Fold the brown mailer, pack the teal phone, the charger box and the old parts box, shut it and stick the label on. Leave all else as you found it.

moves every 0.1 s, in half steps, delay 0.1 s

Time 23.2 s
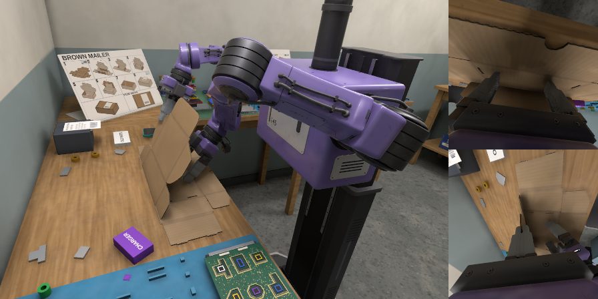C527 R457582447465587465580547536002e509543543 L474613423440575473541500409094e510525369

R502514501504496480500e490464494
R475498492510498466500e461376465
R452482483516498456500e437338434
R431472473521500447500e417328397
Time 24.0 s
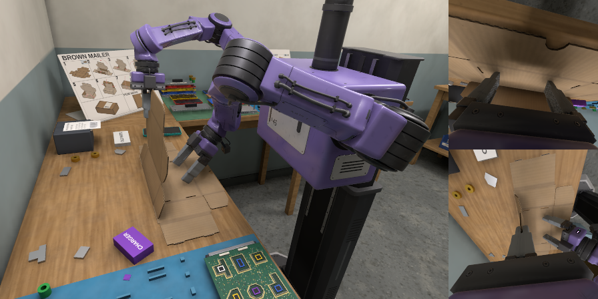C527 R444577442506598480591503541002e494516523 L473613423440575473541500409094e510525369

R417506456523500454500e413502330 L500516497
R436510464517500467510
R459508474512500479508
R473500485509500489523
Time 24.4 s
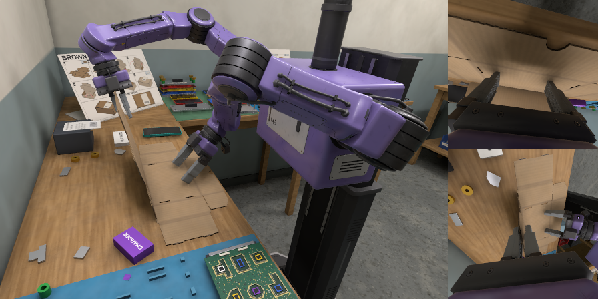C527 R431578436532594491588474540012e479513496 L473613423440575473541500409094e510525369

R478480495
R479460503502500501500
R489442509495500509500
R498440514493500515500
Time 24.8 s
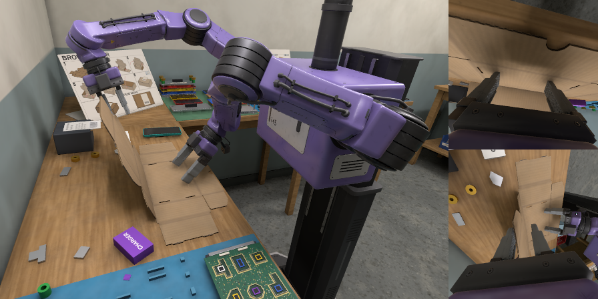C527 R428574435534594493587471539035e476514488 L473613423440575473541500409094e510525369

R505456512494500513500
hold
hold
hold
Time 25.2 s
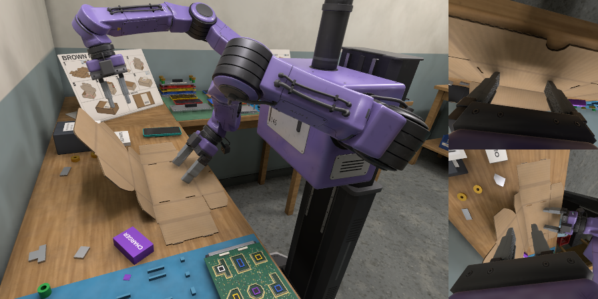C527 R429567437528596490589478540035e480510493 L473613423439575473541500409094e510525369

hold
hold
R516518503492500504500 L508482496501506496500e501492477
R536536504484502507500 L514452496499516492500e505476457
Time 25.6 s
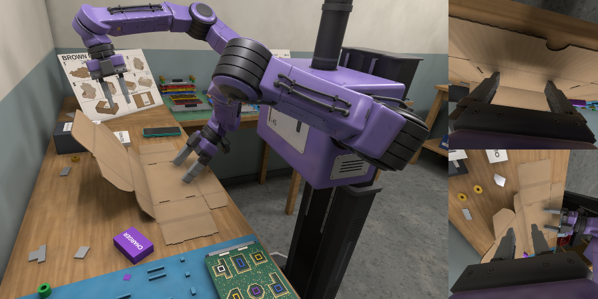C527 R429567437528596490589478540035e480510493 L473613423440575473541500409094e510525369

R561554505473504511500 L521444497493540481500e504480430
R580564502467506514500 L524454502485562472500e500496416
R589572496464506514500 L527478502480580465500e496516411
R586580488463506513500 L527490502478588461500e495530412
